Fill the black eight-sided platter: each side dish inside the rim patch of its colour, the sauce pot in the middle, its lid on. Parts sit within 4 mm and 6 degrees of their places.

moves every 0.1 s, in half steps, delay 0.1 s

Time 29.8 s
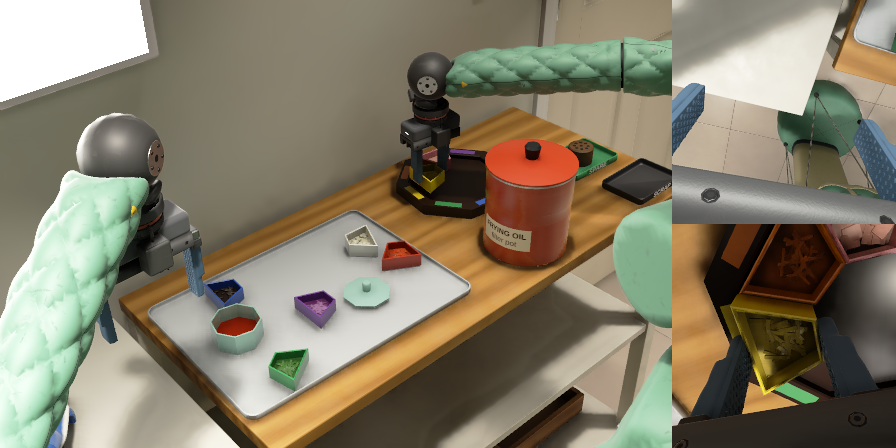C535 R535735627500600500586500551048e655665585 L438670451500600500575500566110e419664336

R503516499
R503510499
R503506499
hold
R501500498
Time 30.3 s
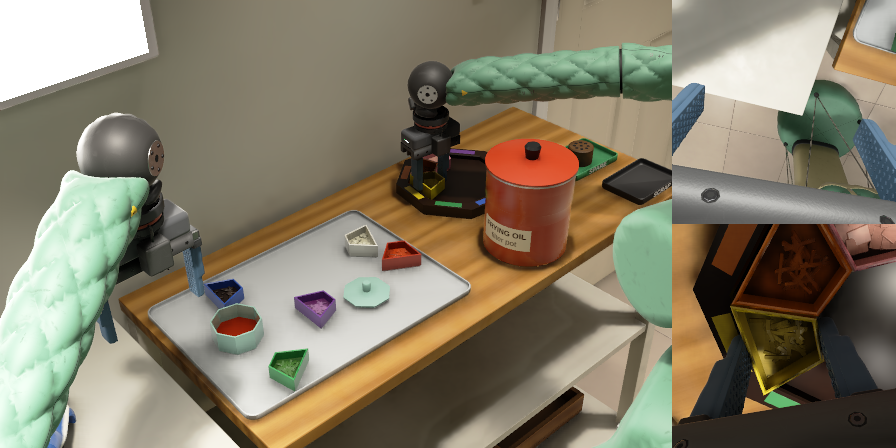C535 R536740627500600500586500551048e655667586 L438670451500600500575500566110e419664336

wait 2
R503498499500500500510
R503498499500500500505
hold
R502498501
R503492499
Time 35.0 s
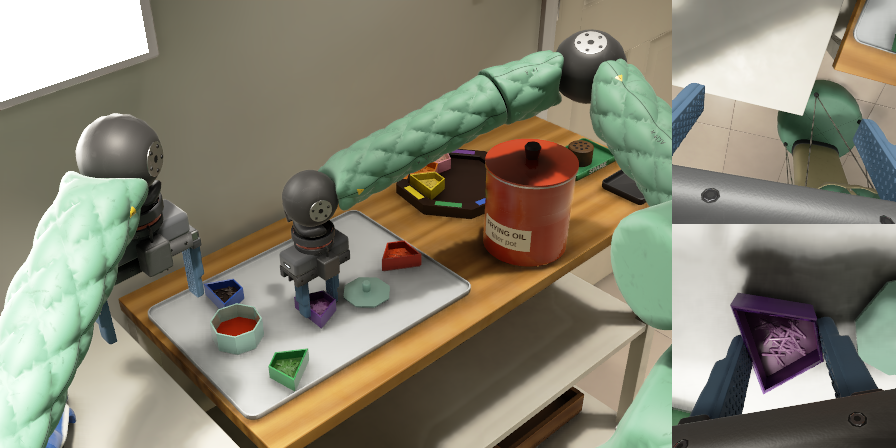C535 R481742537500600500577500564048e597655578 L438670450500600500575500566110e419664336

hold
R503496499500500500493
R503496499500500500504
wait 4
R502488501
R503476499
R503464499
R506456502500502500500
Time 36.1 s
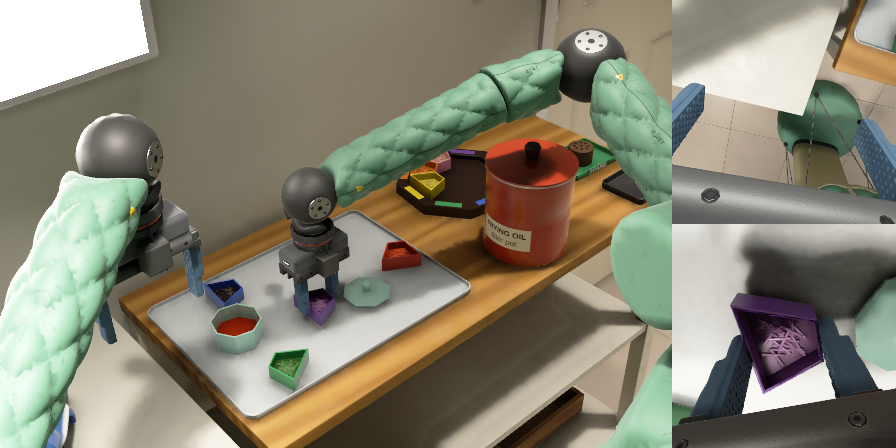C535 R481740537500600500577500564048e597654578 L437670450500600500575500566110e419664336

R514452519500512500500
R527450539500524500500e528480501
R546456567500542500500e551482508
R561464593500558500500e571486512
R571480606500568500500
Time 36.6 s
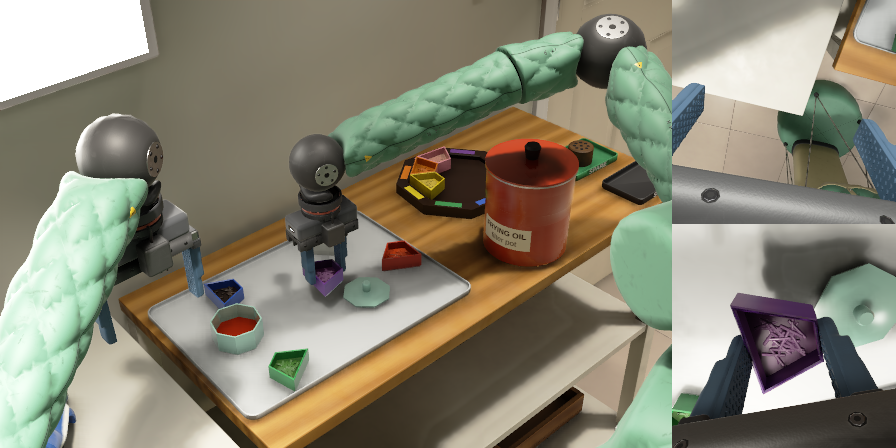C535 R486728545500600500587500549048e606648578 L437670450500600500575500566110e419664337

R575488612502572501500
R574494613501572498500e573506511
R571496610500568500500e564504507
R573496611500570500500e564508507
R575496612501570498500e558514507
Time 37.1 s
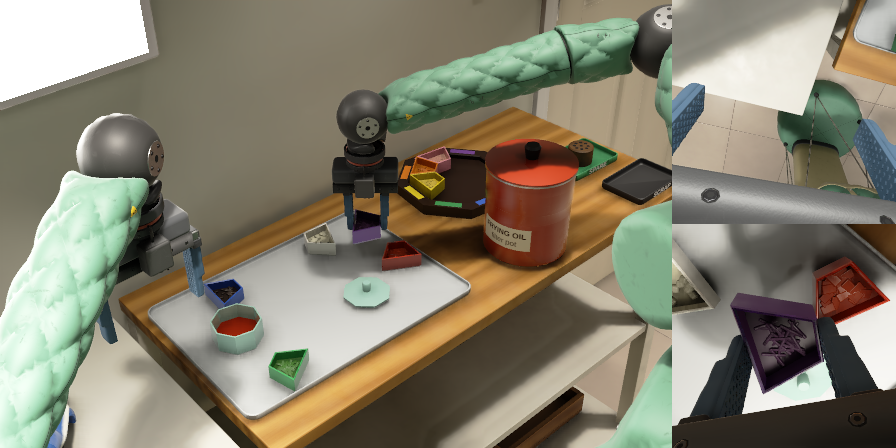C535 R505726575500600499599500486048e630648581 L438670450500600500575500566110e419665336

R575496612503570499500e552512505
R573498611502570501500e547510502
R572498608500570500500e540512502
R572496608500570500500e534514501
R575496612503570499500e530512502
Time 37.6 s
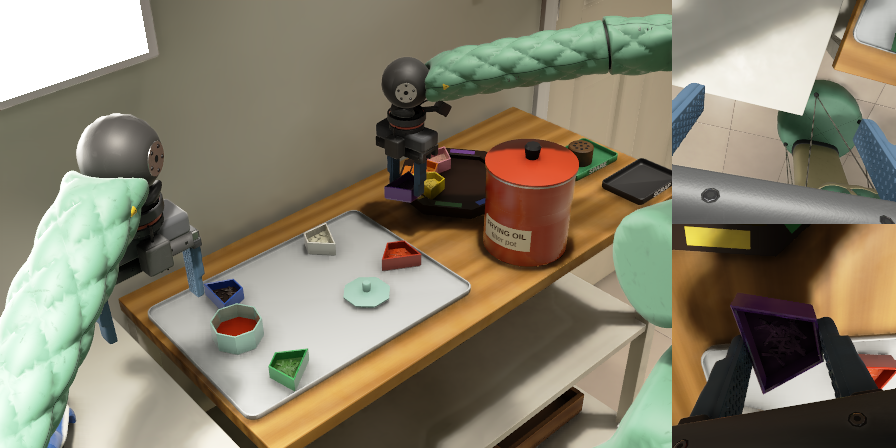C535 R524726605500600499569499428048e647650582 L438670450500600500575500566110e419665336

R575498612503570499500e525514502
R573504611500570500500e522536509
R571510610500570500500e517546511
R567516604502566501500e507536509
R558514589503556499500e498522506
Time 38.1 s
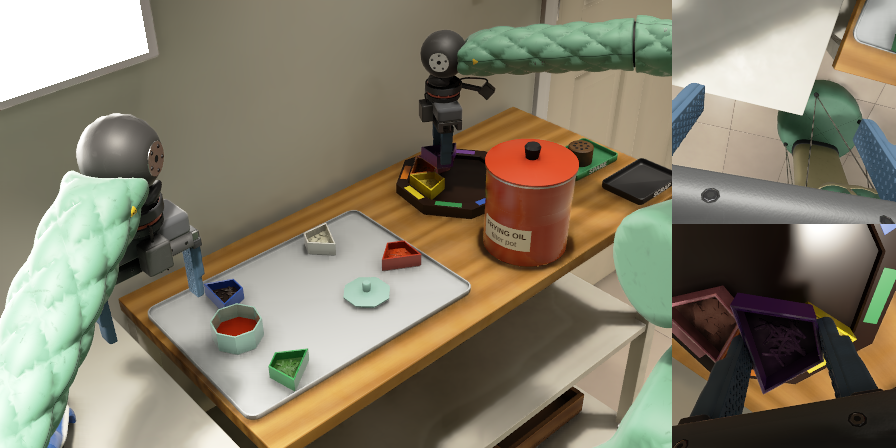C535 R544727636500600499509499400048e658656583 L438670450500600500575500566110e419664336

R543508563503540499500e489514506
R529504540502528501500e484508506
R514500519
R503498503500504500500
hold
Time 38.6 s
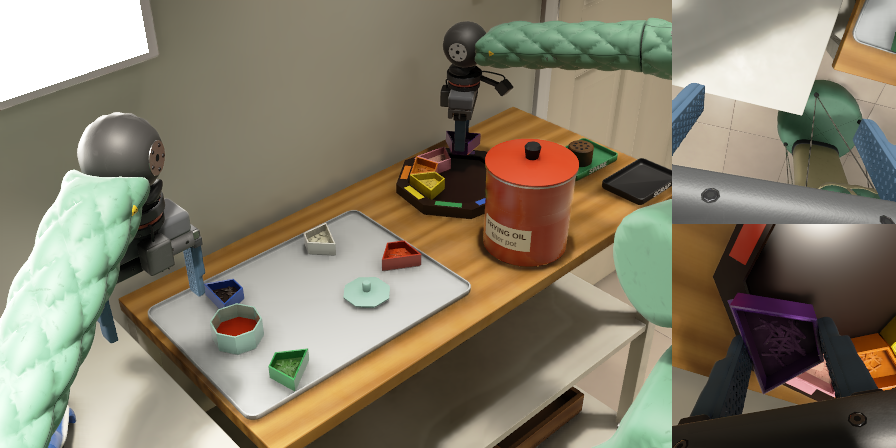C535 R554731652499600500475499403048e661659583 L438670451500600500575500566110e419664336

hold
hold
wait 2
R500494496
hold
hold
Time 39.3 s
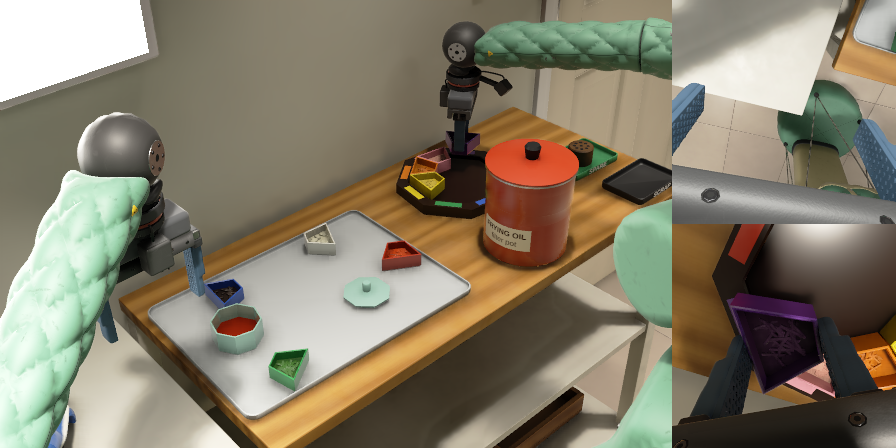C535 R553731651500600499475499403048e660659583 L438670451500600500575500566110e419665336

hold
R501506498
R502514496503498499500
R502518496
R502518496
R500520496
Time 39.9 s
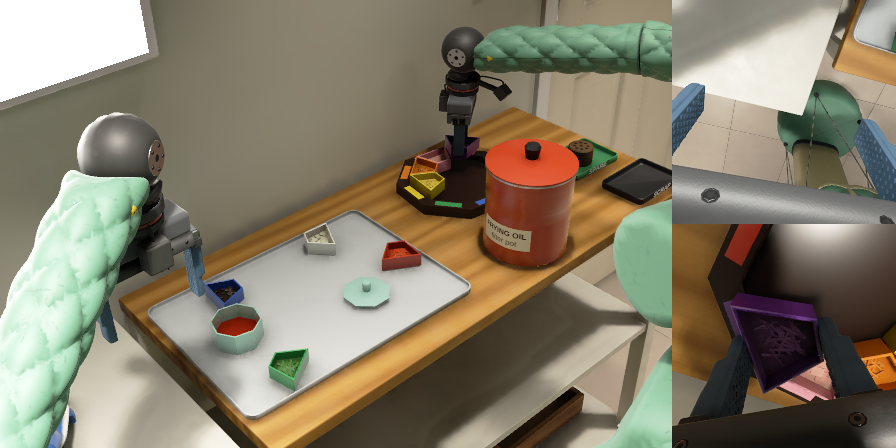C535 R553734651500600501476501403048e660660583 L438670451500600500575500566110e419665336

R500518496
R501514498
R501508498
R501506498
R501502498
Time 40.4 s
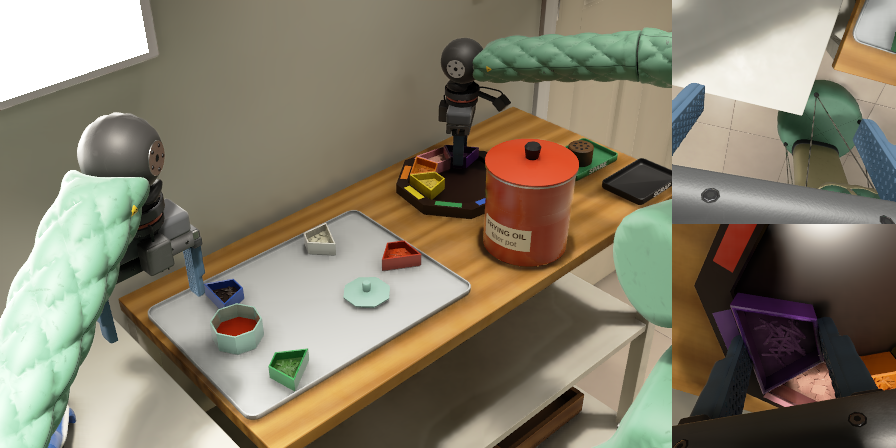C535 R553739651500600500476500403048e660662584 L438670451500600500575500566110e419665336

R503500499
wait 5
R503498499
hold
hold
R501498498500500500510
R501498498500500500505
hold
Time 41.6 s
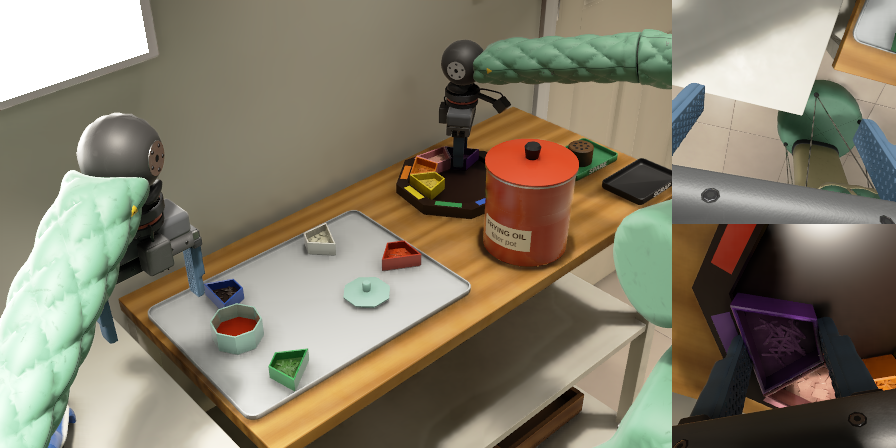C535 R553740651500600500476500403048e660662584 L438670451500600500575500566110e419665336

hold
R501492498
R501482498
R501470498
R501460498
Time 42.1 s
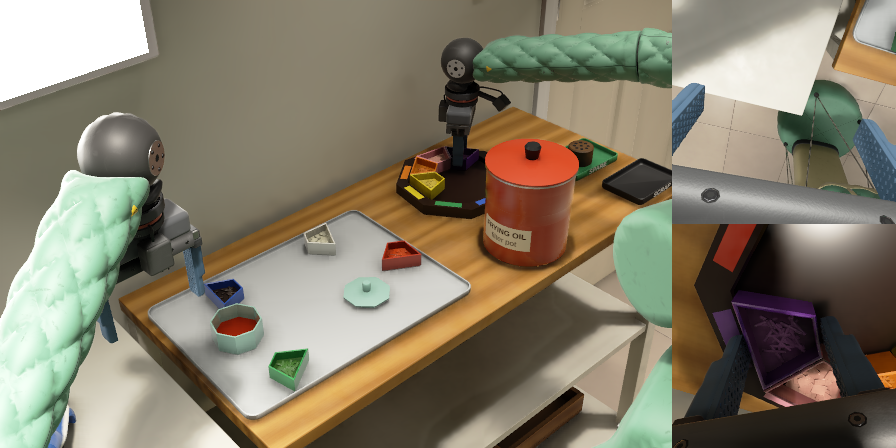C535 R553738651500600500476500403053e660662584 L438670451500600500575500566110e419665336

R496460488
R488472471500496500500e483486499
R476482444500492500508
R462488415500488500500
R455490396500484500500
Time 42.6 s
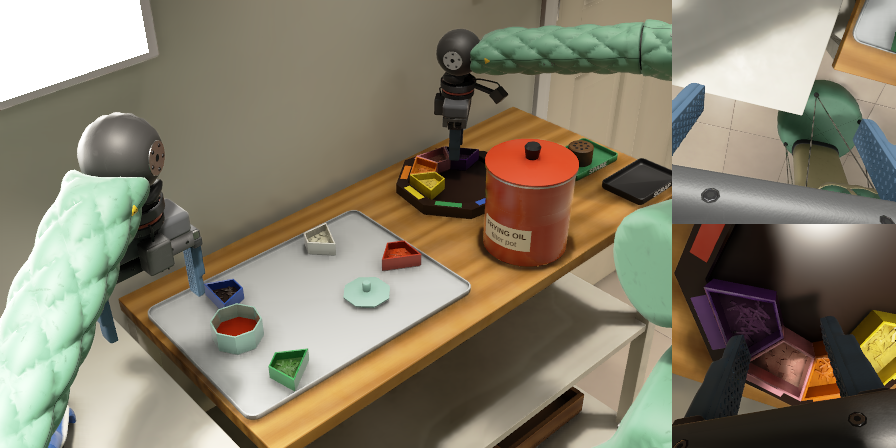C535 R549731642500600500480500402056e661658583 L438670451500600500575500566110e419664336

R451492388500484500500e474484500
R447494382500484500500e468482499
R448496385500484500500e462486502
R448498385498482499500e457490504
R449498388498482499500e453490504
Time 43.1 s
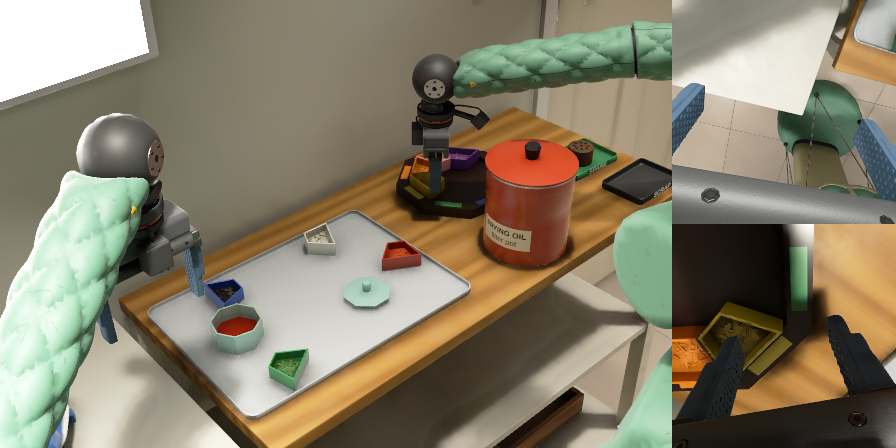C535 R535730612500600501495501400061e658653582 L438670450500600500575500566110e419665336

R448502385498484499500e447486502
R449504388499484502500e441486501
R451504390499484502500e443490502
R456506399500486500500e438492502
R466506421498488499500e445496501
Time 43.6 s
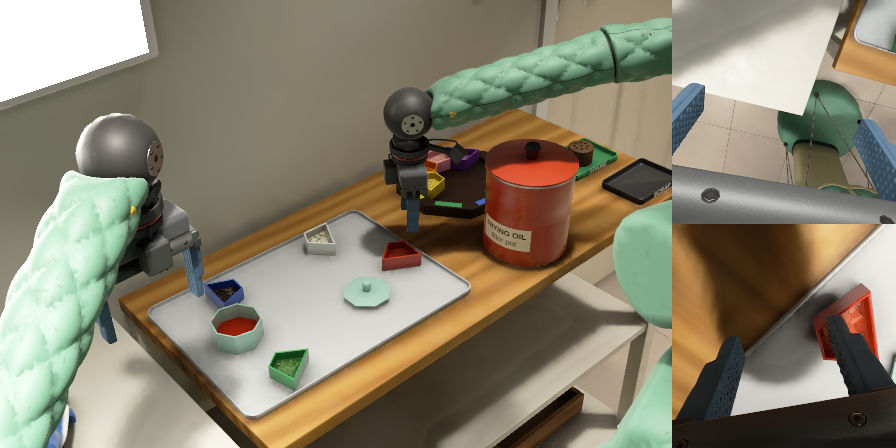C535 R521732582500600501510501401061e646649582 L438670450500600500575500566110e419664336

R478504445497492501500e458502502
R489502469499496502500e473504502
hold
hold
hold
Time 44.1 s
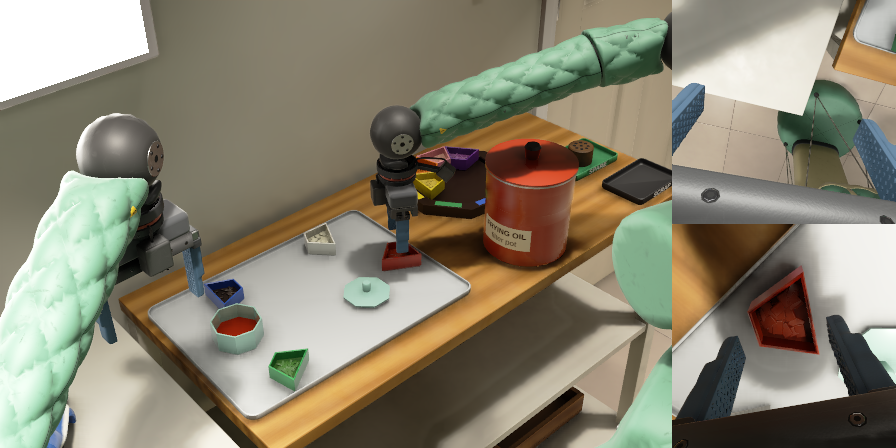C535 R516733571500600501516501401061e639647581 L438670451500600500575500566110e419664336

hold
hold
hold
R504498502
hold
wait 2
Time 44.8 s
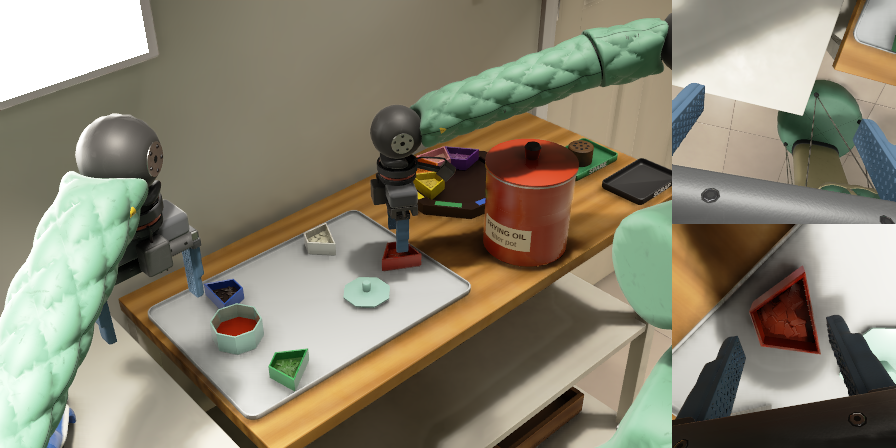C535 R516733572500600501516501401061e639647581 L438670450500600500575500566110e419665336

R503508499500498500500
R504520502
R504526502
R503528499
R503524499
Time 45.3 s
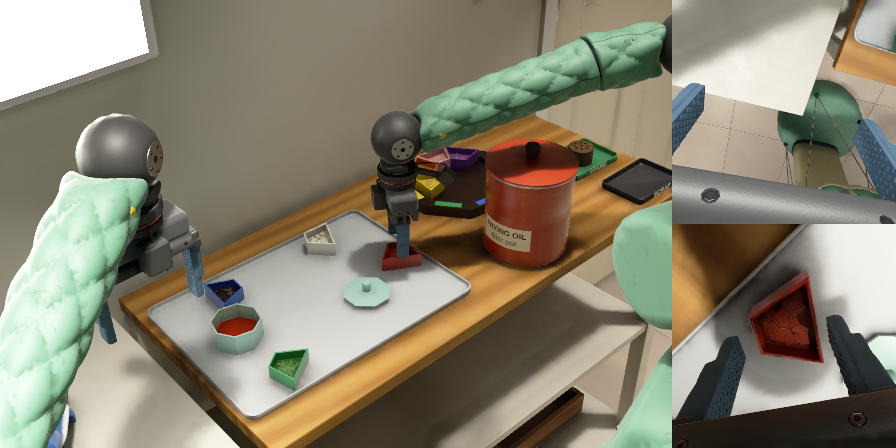C535 R517737572500600501516501401061e639649582 L437670450500600500575500566110e419665336

R503518499
R504510500
R504506500
hold
hold
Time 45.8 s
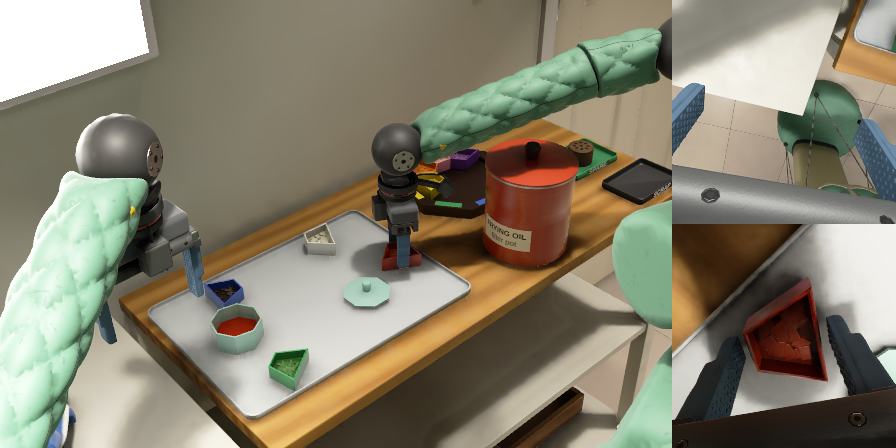C535 R517742572500600501516501401061e638651583 L438670450500600500575500566110e419665336

R502498501498500499481
hold
hold
R503496499
hold
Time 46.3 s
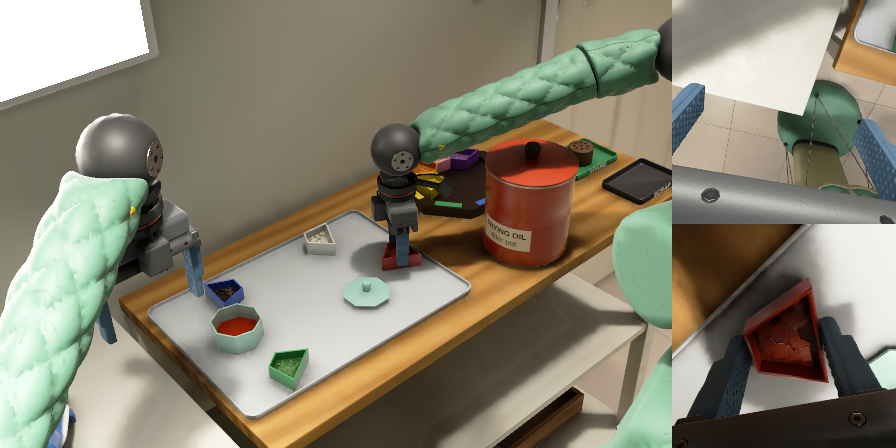C535 R517742572501600500516500401051e638652583 L437670450500600500575500566110e419665336

hold
R503498499501500503493
R503498499501500503504
R503498499500500500500
hold
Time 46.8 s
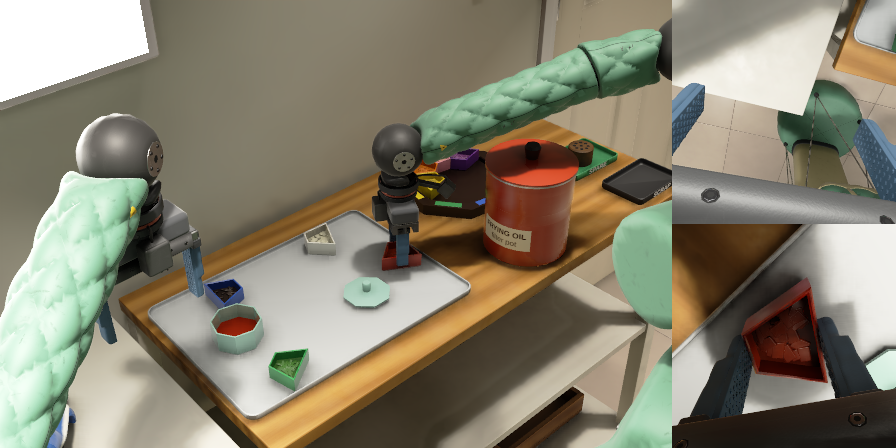C535 R517742572500600500516500401048e638652583 L438670450500600500575500566110e419665336

R502498501
hold
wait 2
R503488499
R503476499e490492498
R502464501e493484495
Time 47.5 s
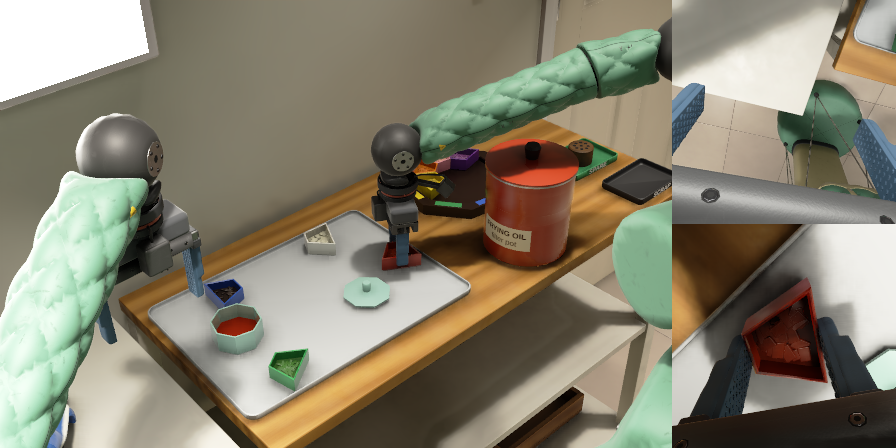C535 R517741572500600500516500401048e638651583 L438670450500600500575500566110e419665336

R503454503500498500500
R511452515500486500500
R521452537500472500500
R539458566500452500500
R554466590500434500500e548524505
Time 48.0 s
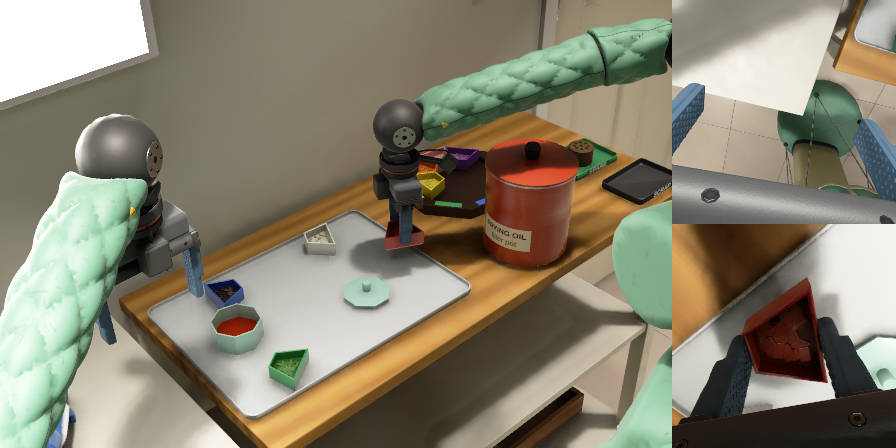C535 R518730576500600500527500404048e642648582 L437670450500600500575500566110e419664336

R561478604500426500500e550530506
R564488607500420500500e547536507
R565496603500418500500e543536505
R568498602500420500500e540536504
R570498601500420500500e536532502
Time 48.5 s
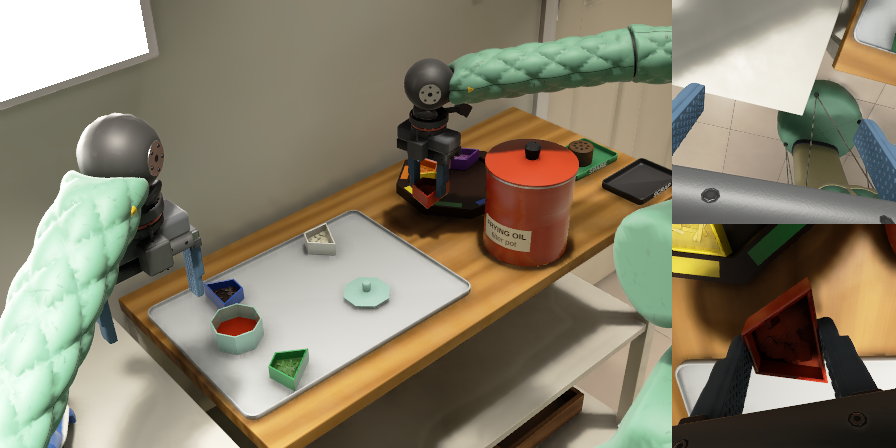C535 R534726602500600500582500443048e658656582 L438670450500600500575500566110e419665336

R571500599502420501500
R572504597502420501500
R575510596501420498500e521528502
R571512588501426498500
R562512576502434501500
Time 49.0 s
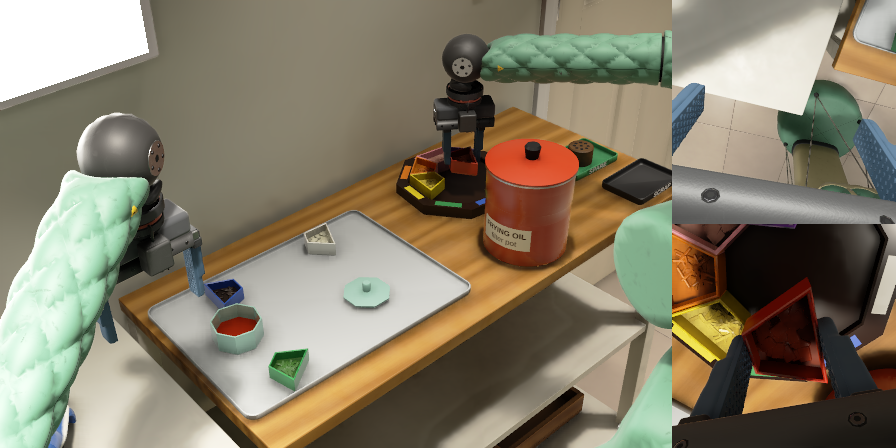C535 R553728630500600499599500514048e671664582 L438670451500600500575500566110e419665336

R548512555502450501500
R531506535501468498500
R514500514501484498500
hold
hold
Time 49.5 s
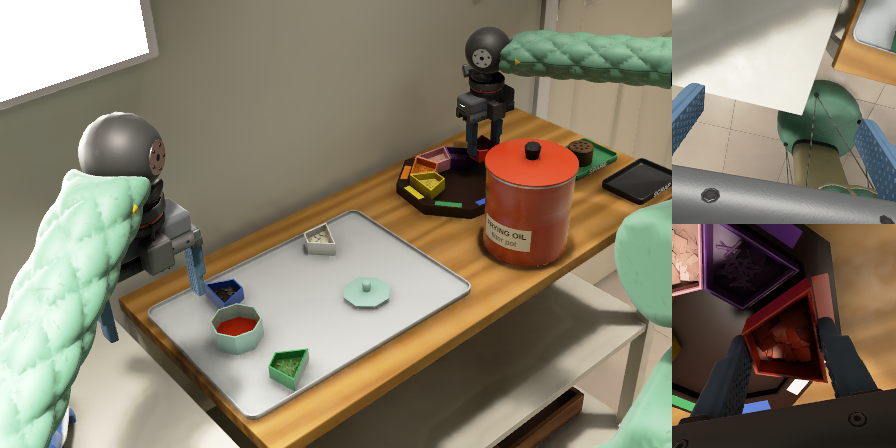C535 R564731644500600500586500551048e675669582 L438670451500600500575500566110e419665336

hold
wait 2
R499494497
R500494496
R500496496
hold
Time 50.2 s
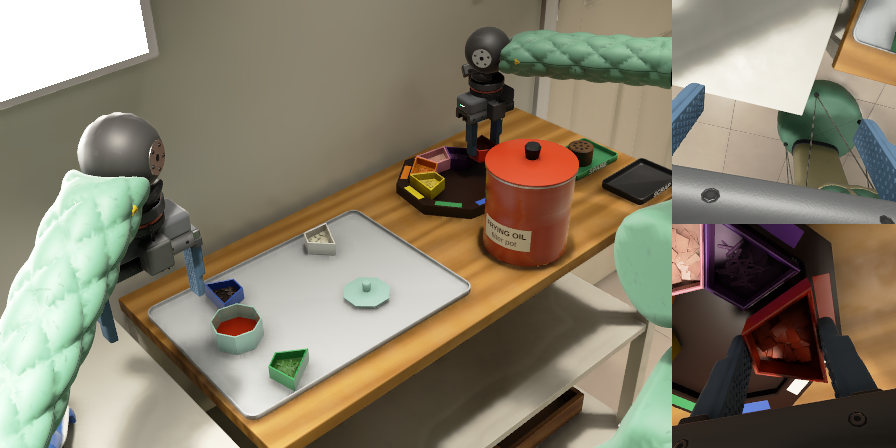C535 R564730643500600500586500551048e675669582 L438670451500600500575500566110e419665336

hold
hold
R500504500
R500512500502502501500
R498518499
R498518499e485504505
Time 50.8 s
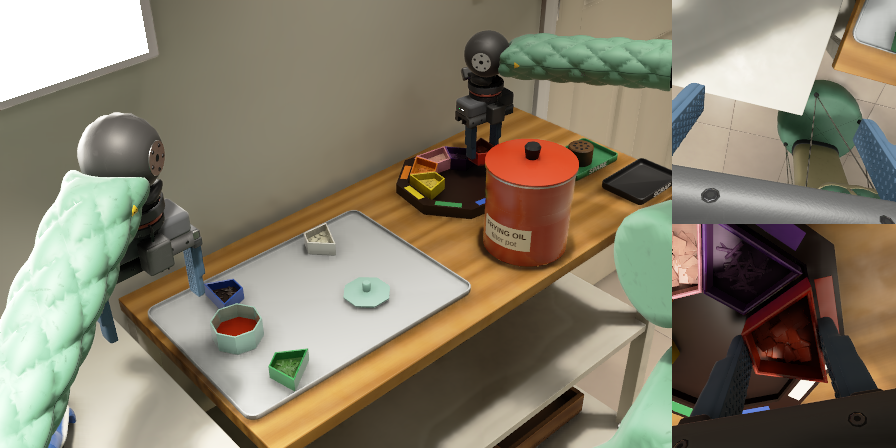C535 R564733643500600500586500551048e675669582 L438670451500600500575500566110e419665336

R499518497e482502506
R499516497e485504505
R499514497
R501510498
R501506498
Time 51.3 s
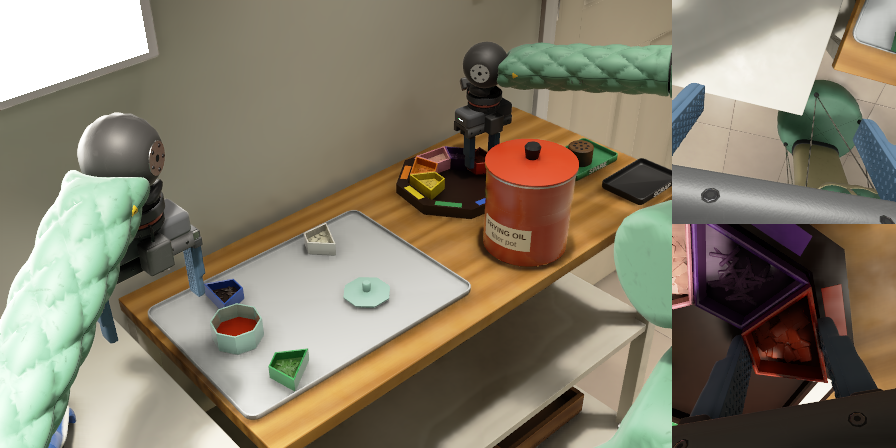C535 R563738643500600500586500551048e674670582 L438670451500600500575500566110e419665336

R501504498
hold
hold
R501498498500500500510
R501498498500500500505
hold
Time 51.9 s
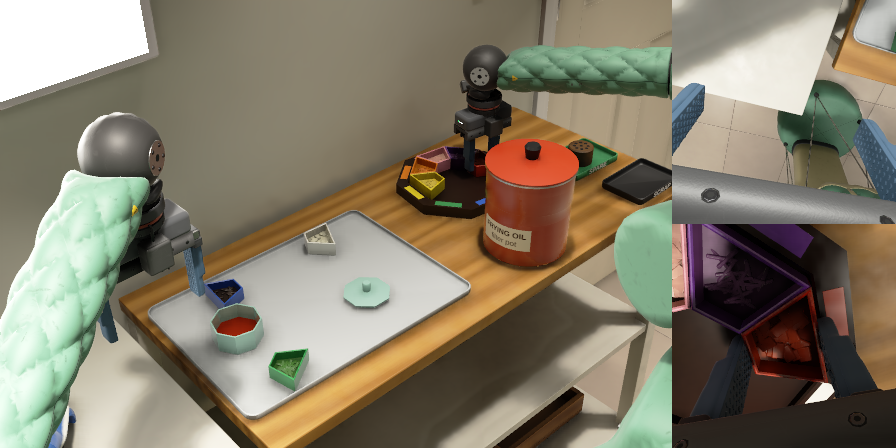C535 R563739643500600501586500551051e674671583 L438670451500600500575500566110e419665336

hold
hold
hold
R501494498
R501486498
R499476497
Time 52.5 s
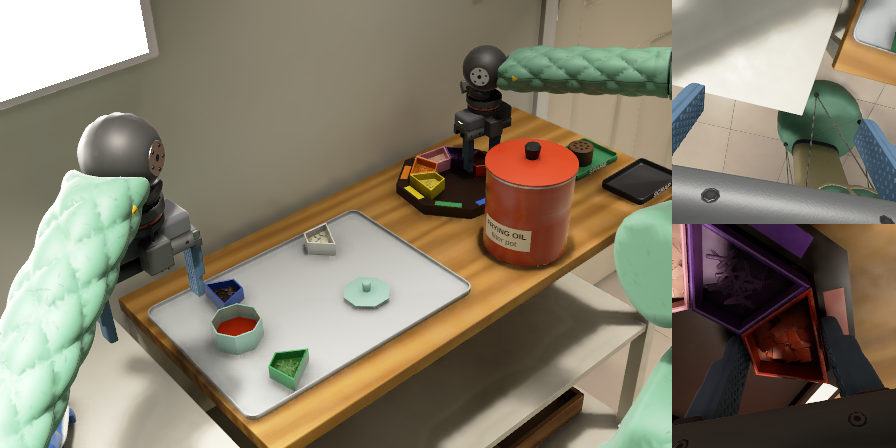C535 R563740643500600501586500551053e674671583 L438670451500600500575500566110e419665336

R501466498
R498458495
R487466484
R468478467500504500508e472488505
R445486444500506500500e458484508
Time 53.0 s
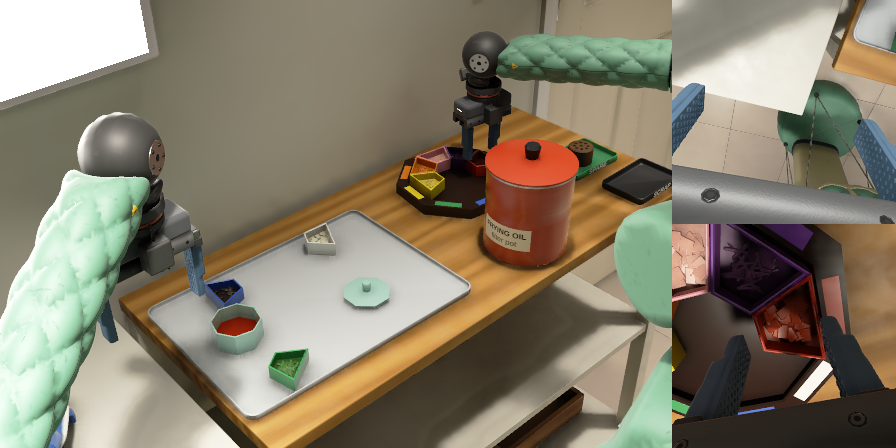C535 R562732642500600501586500550053e674669582 L438670451500600500575500566110e419665336

R423488424500508500500e446482510
R413492413500510500500e434484512
R410494410500510500500e428484511
R410496410500512500500e422484511
R412496411499512502500e420486510
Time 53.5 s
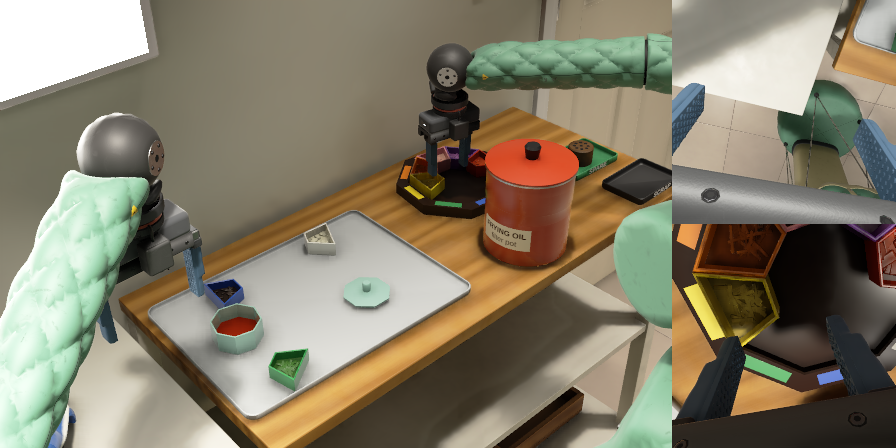C535 R541730623500600501590499543061e662664584 L438670451500600500575500566110e419665336

R408498409499510502500e414486508
R410500410499510502500e409486505
R410502410500510500500e403488503
R412504411500510500500e402490500
R416506415499510502500e408494498
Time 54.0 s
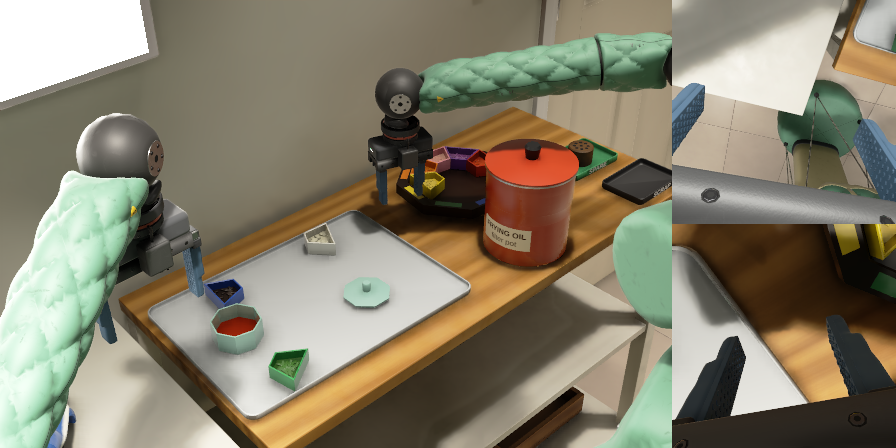C535 R517730599500600501594500534061e642658585 L438670451500600500575500566110e419664336

R430506429499510502500e417496496
R449504446
R466502466500504500500
R487500484
R498498495
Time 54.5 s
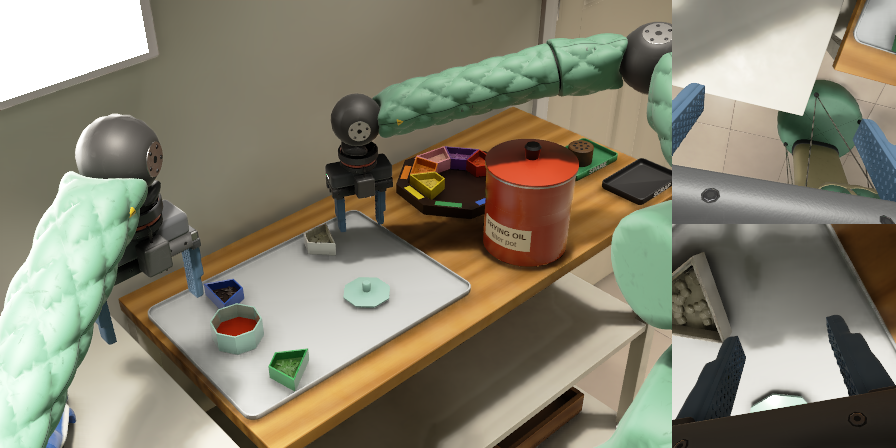C535 R499733582500600501596499527061e625656584 L437670450500600500575500566110e419664336

hold
hold
hold
hold
R504498502
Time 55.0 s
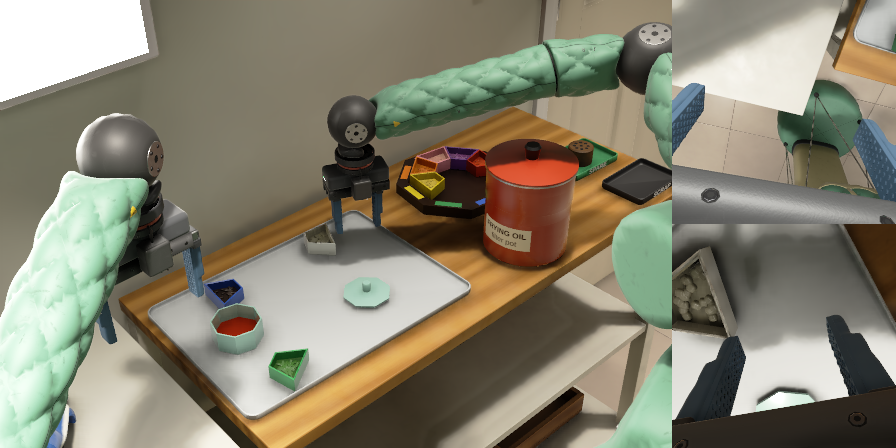C535 R498733581500600501596500527061e624656584 L438670450500600500575500566110e419664336

R506498502
hold
hold
hold
R463498506
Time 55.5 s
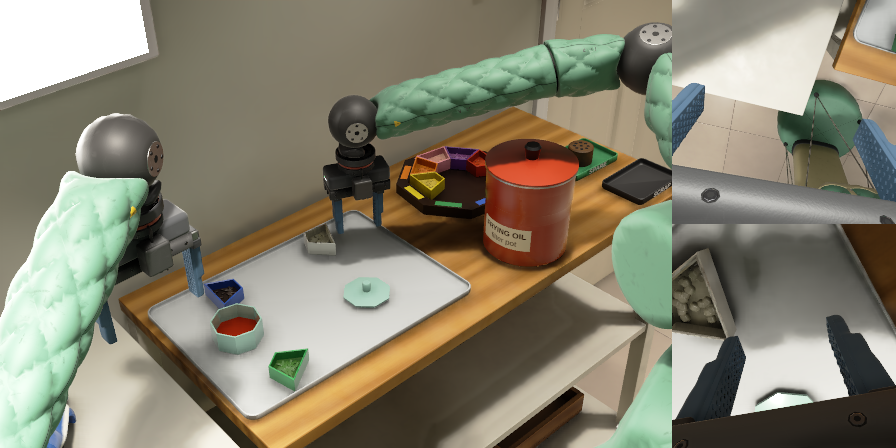C535 R499733582500600501596500527061e624656584 L438670450500600500575500566110e419664336

R424496511500502500500
R410498512
R424498511499502502500e413510485
R458498506501502503500e446508490
R490496502
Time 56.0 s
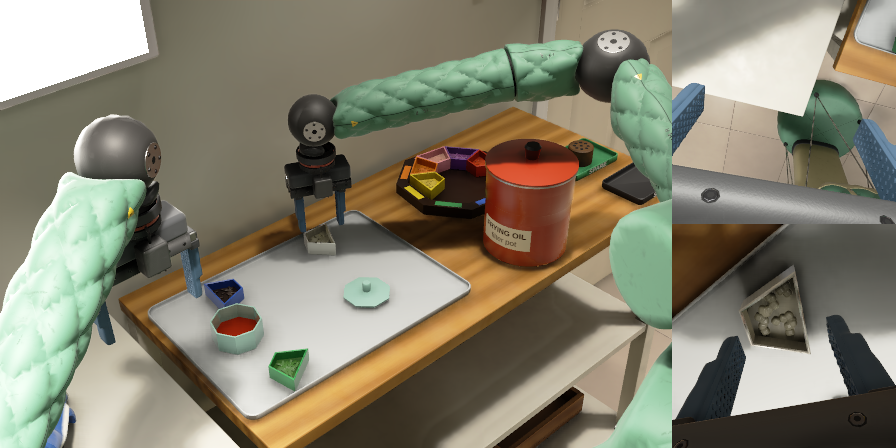C535 R480733585500600500597500525061e608657581 L437670451500600500575500566110e419665336

hold
hold
hold
R500498500
R500498500
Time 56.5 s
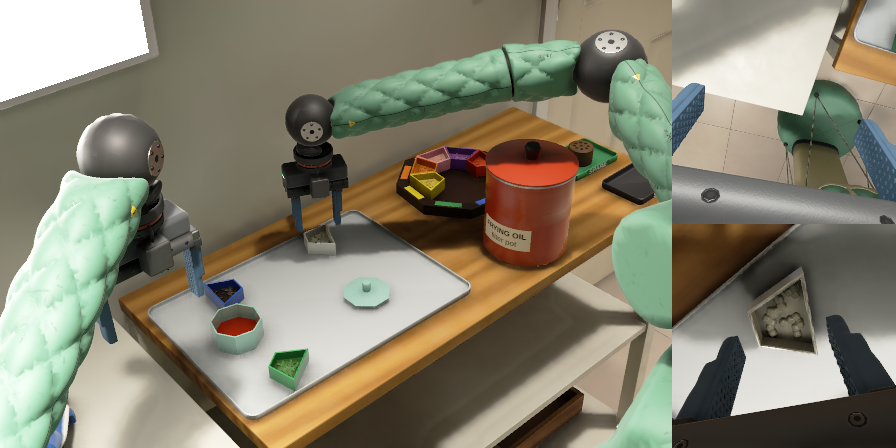C535 R480733585500600501597500525061e606657581 L438670450500600500575500566110e419664336

hold
R502496501
hold
hold
R503498499
R503504499
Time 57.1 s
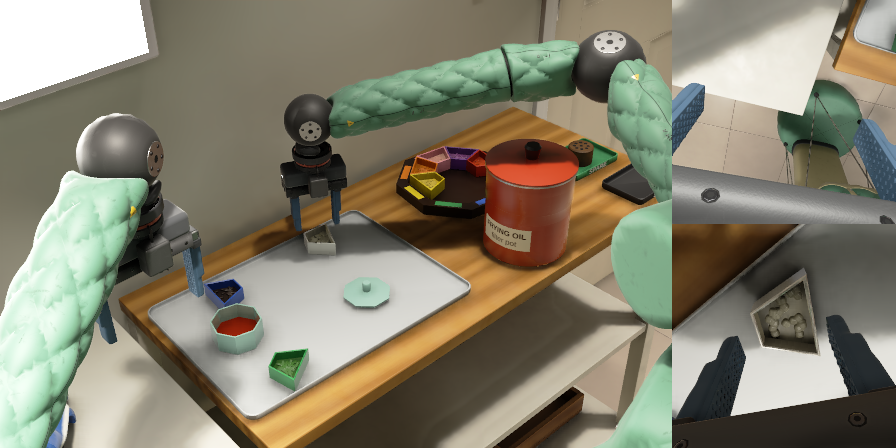C535 R480733585500600501597500525061e606657581 L438670450500600500575500566110e419664336

R503516499
R502524501498502499500
R502528501
R503524499
R503520497
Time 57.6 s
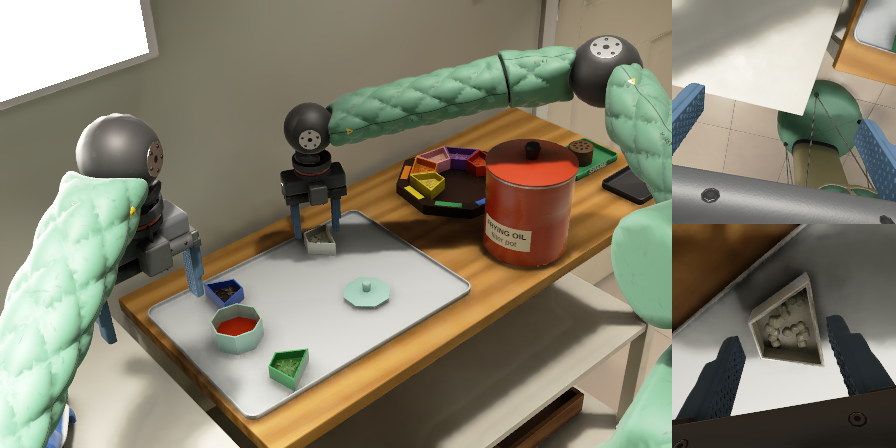C535 R479738585500600500597500524061e605660582 L437670450500600500575500566110e419664336

R504514500
R504508500
R502502501
hold
hold
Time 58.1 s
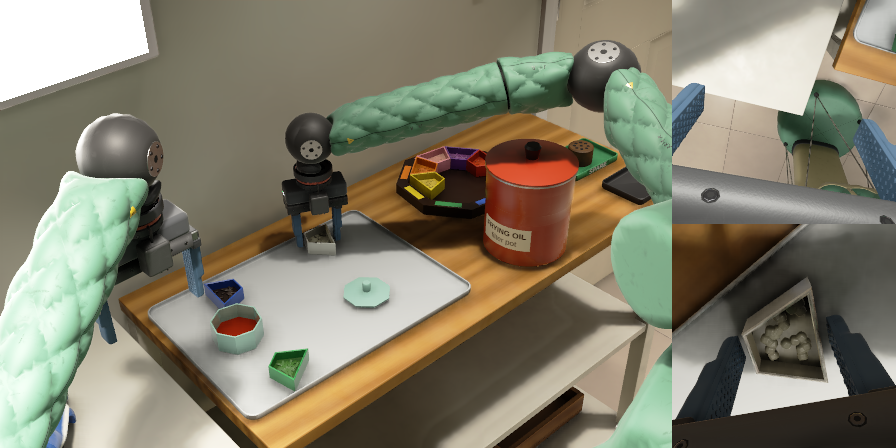C535 R480742585500600500597500524061e605662582 L438670450500600500575500566110e419664336

R503498499500500500481
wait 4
R503496499500500500493
R503496499500500500504
hold
hold
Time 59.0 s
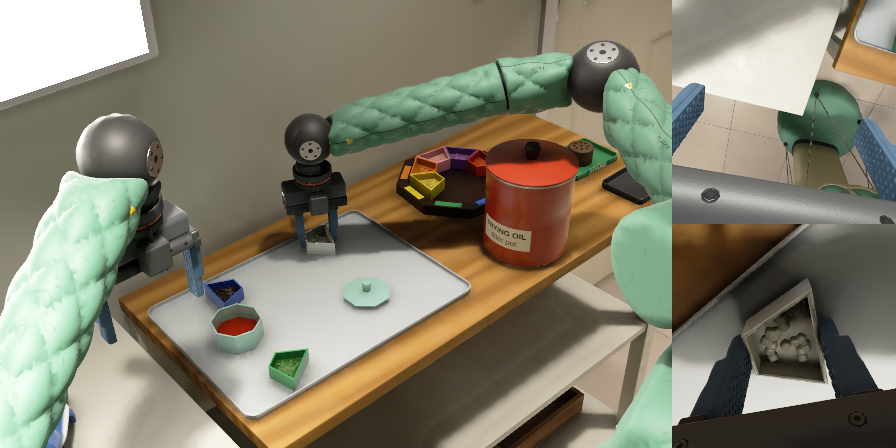C535 R479742585501600500597499524048e604662582 L438670450500600500575500566110e419664336

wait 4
R506496500
hold
R504496500
hold
hold
R503488499
R504480500
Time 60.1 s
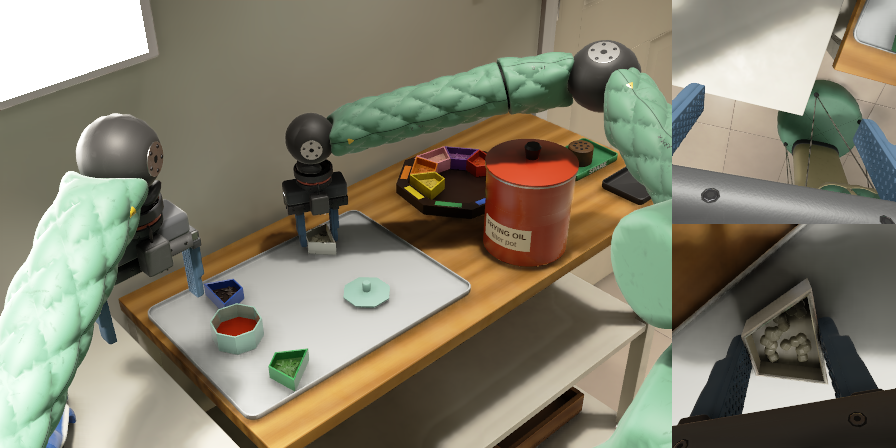C535 R480742585501600500597499524048e605662582 L437670450500600500575500566110e419664336

R504470500e489492495
R506462502e492488494
R518452508500502500500
R540448519500506500500
R568450535500510500500
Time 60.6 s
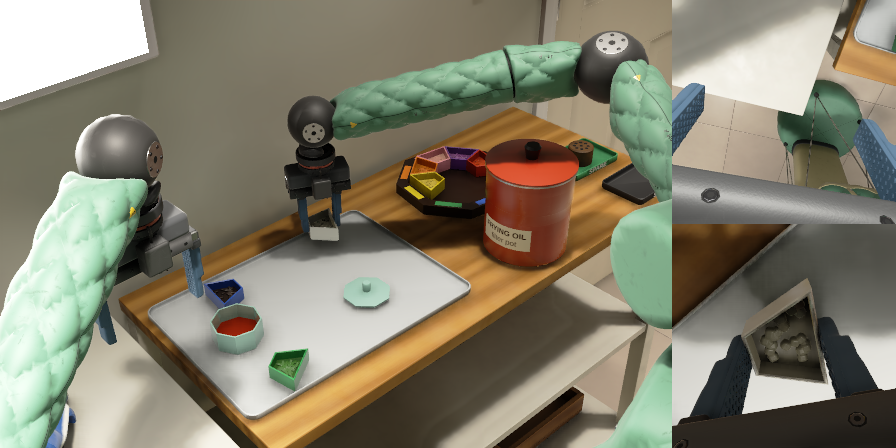C535 R482733586501600500597499523048e607658582 L437670450500600500575500566110e419664336

R592462549500514500500e572494510
R603476554500516500500e582500511
R607488556500518500500e585506510
R607494556500518500500e586512508
R607496556500518500500e583512504
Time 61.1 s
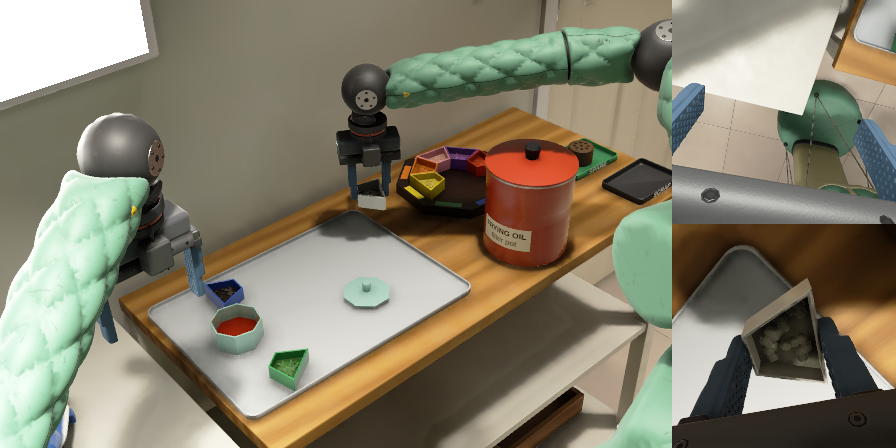C535 R507726599500600500600500509048e630655584 L438670450500600500575500566110e419664336

R609498556498518499500e582516502
R607496556498518499500e578520500
R610498557500518500500e577520498
R609500556500516500500e574520494
R609504556500516500500e572526493
